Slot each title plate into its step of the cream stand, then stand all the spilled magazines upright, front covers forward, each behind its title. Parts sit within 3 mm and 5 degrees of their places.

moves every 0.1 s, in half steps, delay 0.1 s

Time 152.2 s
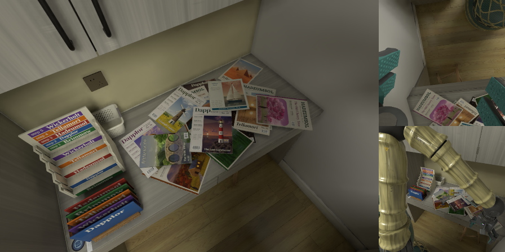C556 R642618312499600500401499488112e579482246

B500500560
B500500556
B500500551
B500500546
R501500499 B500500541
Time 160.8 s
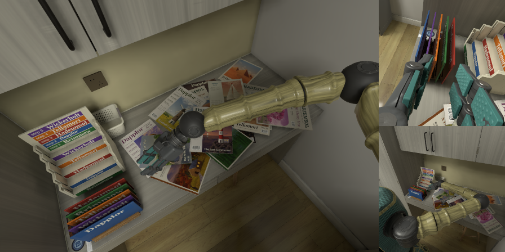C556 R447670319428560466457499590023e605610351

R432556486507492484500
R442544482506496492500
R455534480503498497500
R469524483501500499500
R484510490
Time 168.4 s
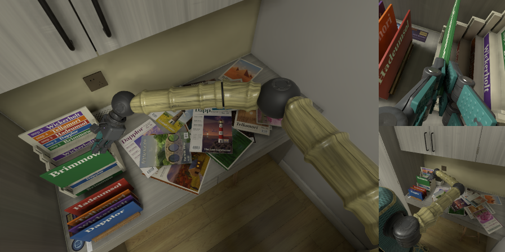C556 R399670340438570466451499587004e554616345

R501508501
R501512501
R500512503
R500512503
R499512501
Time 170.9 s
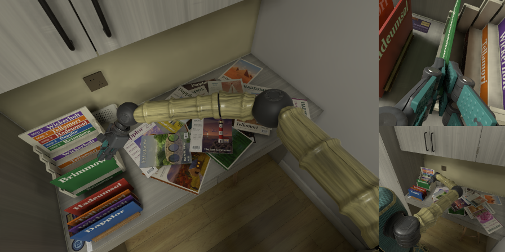C556 R399685339439571465450500587004e551624343

R499510499
R499510499
R499510499
R499512499
R499510499
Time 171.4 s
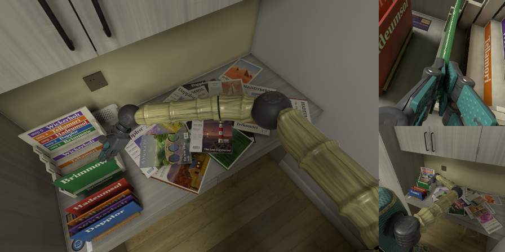C556 R399688339439571465450500587004e551626343

R499512499
R499512499
R500500500
R499500499
hold
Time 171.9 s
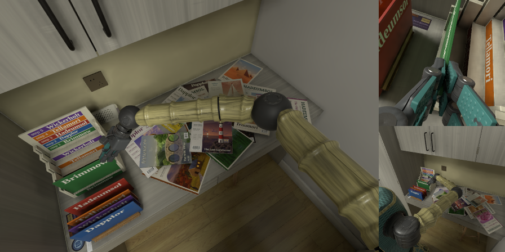C556 R399689339439570465450500587004e551627343

hold
hold
hold
R497500500500500500510
R499500499500500500505
R499500499
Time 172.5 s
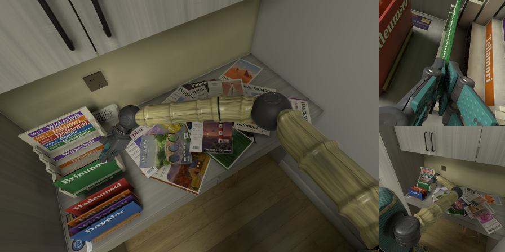C556 R399689339439570465450500587005e551627343

hold
hold
hold
hold
hold
hold
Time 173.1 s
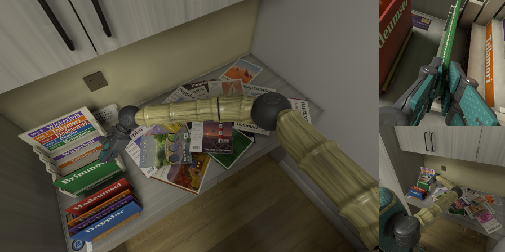C556 R398689339439570464450500587011e551627343

hold
R514484508
R527468516
R540454520
R548452520
R557458503
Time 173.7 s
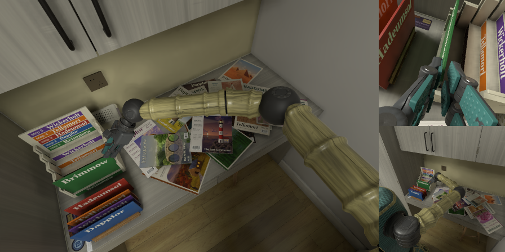C556 R405682343438570465450500587011e557624345

R562472477499500501500
R568490449497500506500
R572504428497500506500
R572512419496498504500
R569512417494498506500
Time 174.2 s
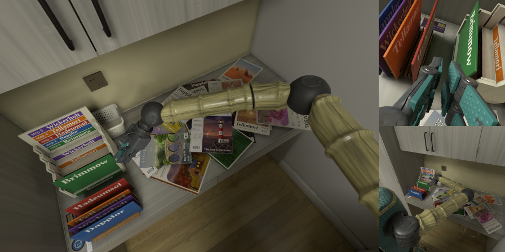C556 R423678331436568464451499587011e577619350

R569514417494498506500
R568512418497500506500
R564514419497500506500
R551516421496498504503
R518524431
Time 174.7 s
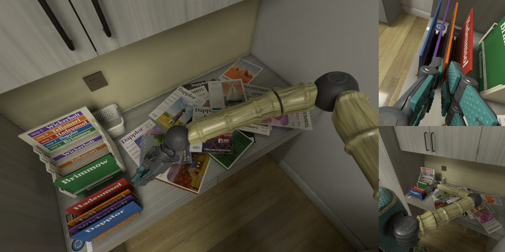C556 R442682309432563462451499587011e595618351

R487528445499498501500
R472526463
R473518479497500500500
R486508489
R497502497500500500500
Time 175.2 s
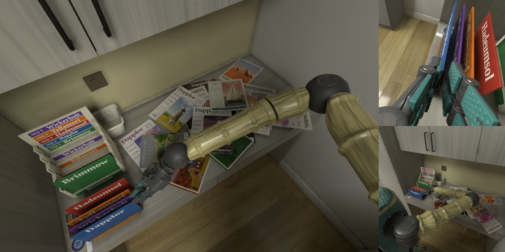C556 R438688298432562461450500587014e590620351

hold
hold
R493506499
R486510494
R479516490
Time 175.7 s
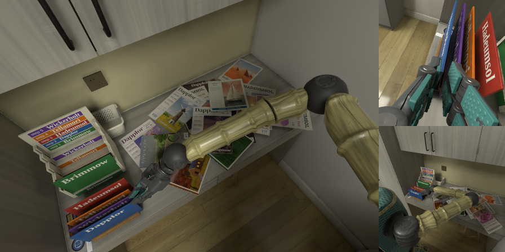C556 R438689298432562461450500587014e589620351

R476520487
R476522484
R476522484
R477520486
R482516490
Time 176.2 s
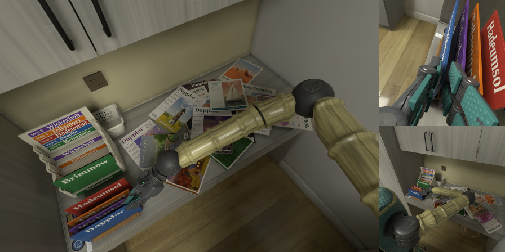C556 R431694294432562461450500587014e581623350

R489508494
hold
R500500500
R500500500500500500486
hold
hold
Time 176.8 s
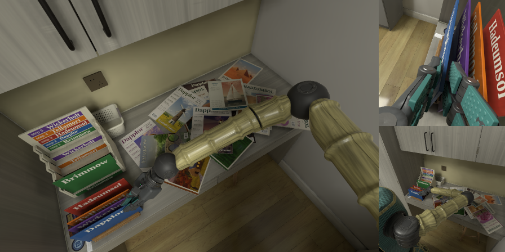C556 R429696293432562461450500587014e578624349

hold
R501496499
R501480499
R500460500
R500448500
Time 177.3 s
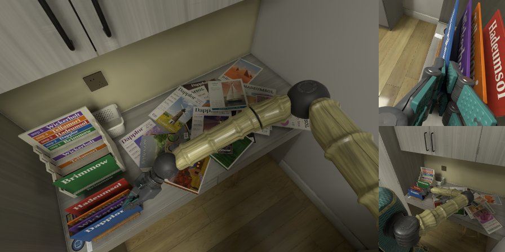C556 R429694293432562461450500587004e578623350

R499442499
R499432499
R500420500
R500408500
R499400499
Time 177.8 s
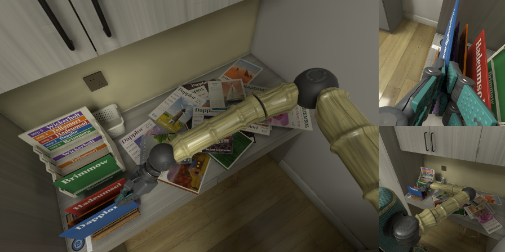C556 R429677293432562461450500587004e580612351

R496400501
R492404508
R477428531
R462454555499500504500
R450480572
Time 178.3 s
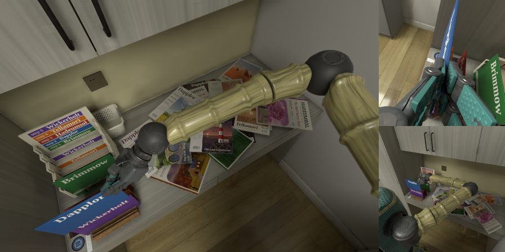C556 R427652296432562461450500587004e580600352

R448494578
R448498575499498501500
R448498575499500504500
R448500578499500504500
R449498579
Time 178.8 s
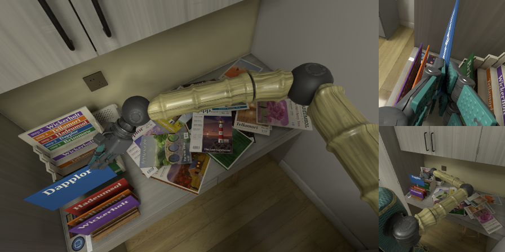C556 R413649317432560459449501586004e572609350

R452500571
R456502564500502503500
R462506558
R469506551
R476506541
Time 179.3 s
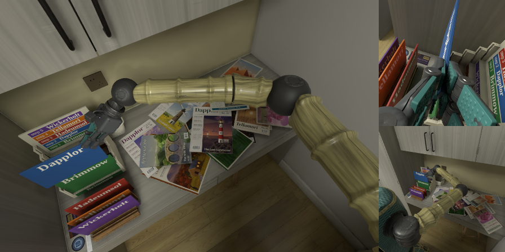C556 R400650336431559458448501586004e560616347

R482504530
R490502516
hold
hold
hold
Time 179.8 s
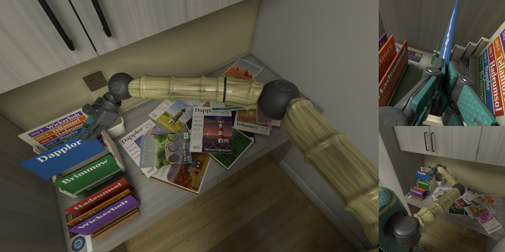C556 R396651343431559459449500586004e555617345

R506514500499500504500
R508530500499498507500
R510544501497498508500
R506546503
R503538503499500504500
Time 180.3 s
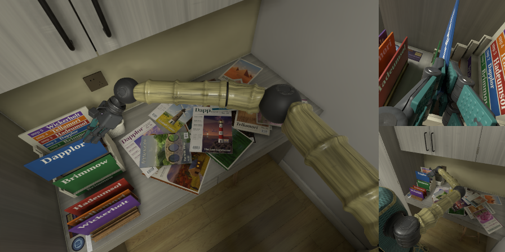C556 R398657343429556457448499585004e557623345

R503526503
R504514504
R503504508
R503502508
R501502507501500499500
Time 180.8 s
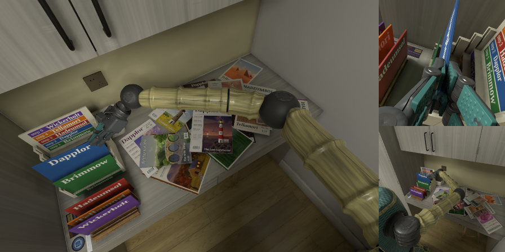C556 R399663345428555457448498585004e558628345

R500500503503500497500
R497500500503500494500
R496500499504500493500
R496500499504500493500
R496498499506500494500
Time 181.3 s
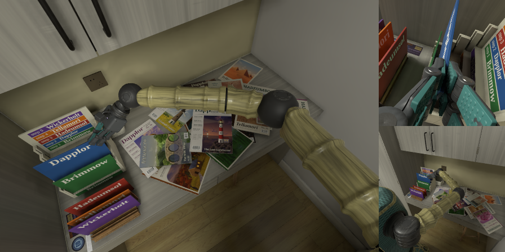C556 R398664345430558458448499585004e556627344

R497498500504502496500
R499498501503504497500
R501500501501504499500
R501500501501504499500
R501500501501504499500
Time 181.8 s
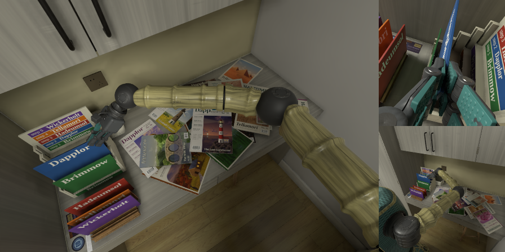C556 R397664345431560460450499586004e555624345

R501498501
R501498501501502499500
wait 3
R501502501
R501508501
R501512501
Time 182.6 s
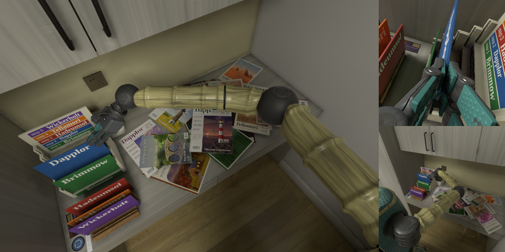C556 R397664345430561462451499587004e555624345

R501512501
R501510501
R501510501
R501512501
R501512501
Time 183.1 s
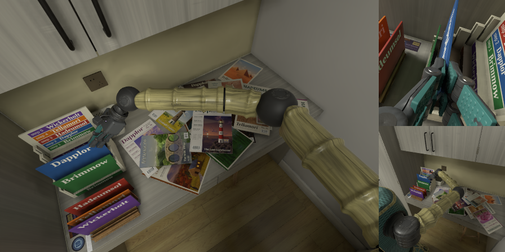C556 R397667345430561462451499587004e555625344

R501512501
R501512501
R501512501
R501510501
R501510501
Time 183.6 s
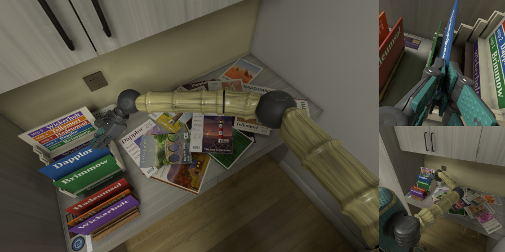C556 R397671345430561462451499587004e555627344

R500510500501500499500
R500510500
R500510500
R501510499500498500500
R500510497
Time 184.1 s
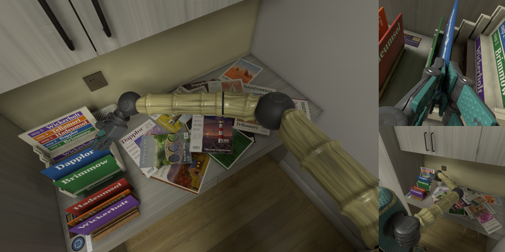C556 R397674345431561462451499587004e554628344

R499510499
R500510497
R500510497
R499510499
R499510499
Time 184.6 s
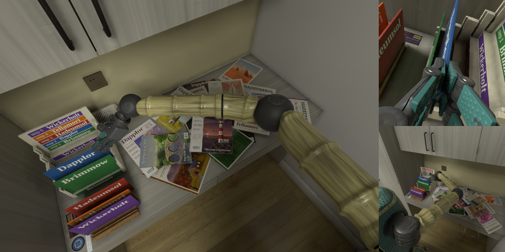C556 R397677344431562462451499587004e554630343

R499510499
R500510497
R500510500
R500510500
R499510499497498500500
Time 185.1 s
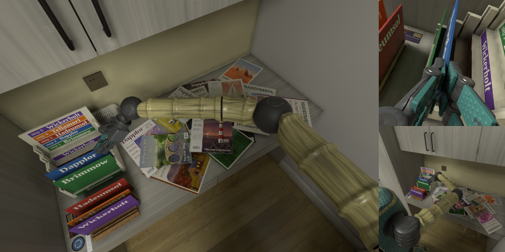C556 R396680344431562462451499587004e553632342

R499510499
R500510500500500500500
R501510499
R501510499
R500500500
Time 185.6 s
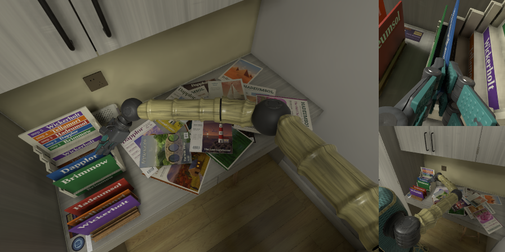C556 R396682344432562461450500587004e552633342

hold
hold
hold
hold
hold
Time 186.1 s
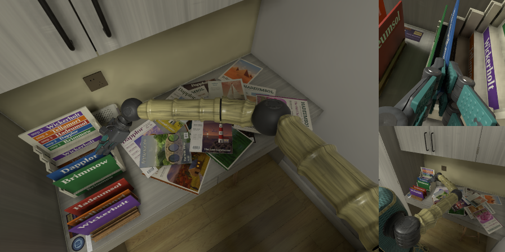C556 R396682344432562461450500587004e552633342

R500500500500500500510
R501500499500500500505
R500500500
hold
hold
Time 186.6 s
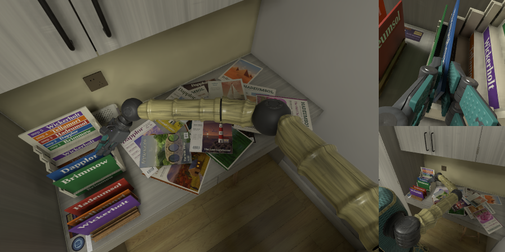C556 R396682344432562461450500587011e553634342

hold
hold
hold
R513488507
R528474514
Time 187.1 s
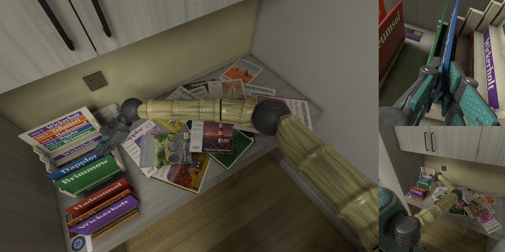C556 R396682344432562461450500587011e552634342

R542462523
R549460524
R557468511499500501500
R562486492497500503500
R569510467496498507500
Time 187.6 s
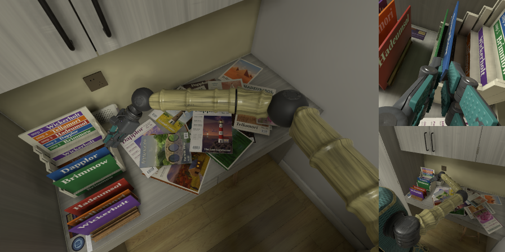C556 R410674349431561461451500587011e565629346

R571528446494498508500
R569538436494498508500
R566540434494498508500
R557540435494500508500
R540540438494500508503
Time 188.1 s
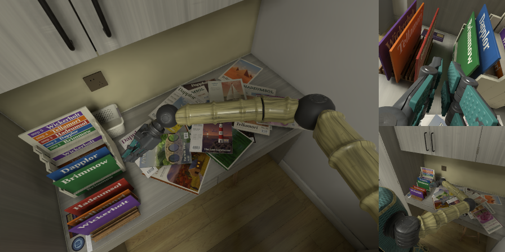C556 R428682334427554458450499587011e588637348

R510536445494498506503
R482532456
R470522467
R473514482
R486504492
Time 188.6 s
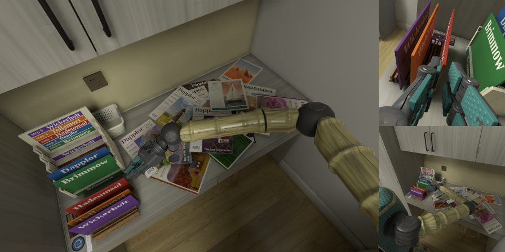C556 R428690322425550457450500587014e591644345

hold
hold
R500500500
R499502499
R493504496
R486508494
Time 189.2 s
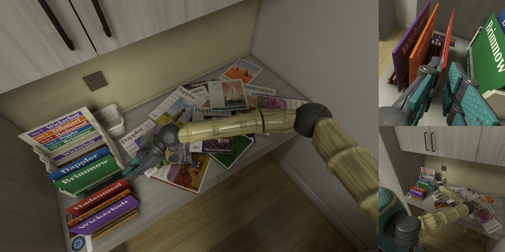C556 R426691321425550457450500587014e589645345

R479512490
R475516486
R473518482
R475518483
R475516486
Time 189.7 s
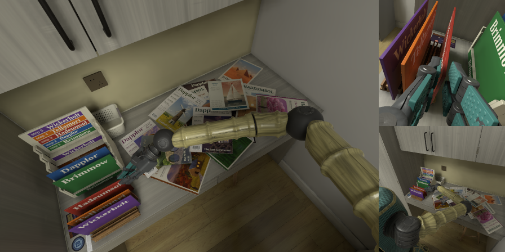C556 R420695318425550456450500586014e583647344

R480512489
R489506492501500501500
hold
R500500500
R500500500500500500486
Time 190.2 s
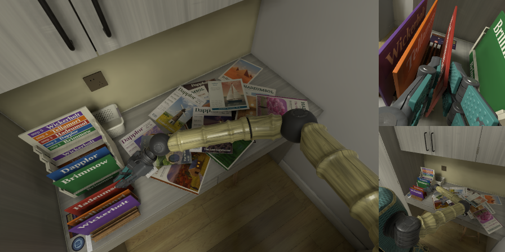C556 R417697316425550457450500586014e578649343

R500500500
hold
hold
R500496500
R500478500
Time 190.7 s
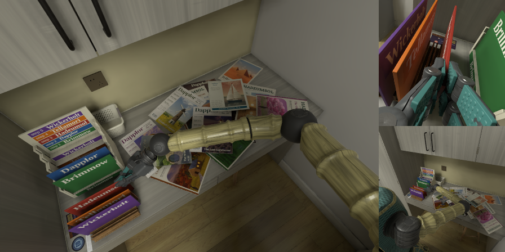C556 R417697316425550457450500586004e579649343

R500458500
R500446500
R499440499
R499428499e504450516
R500414500e503442517
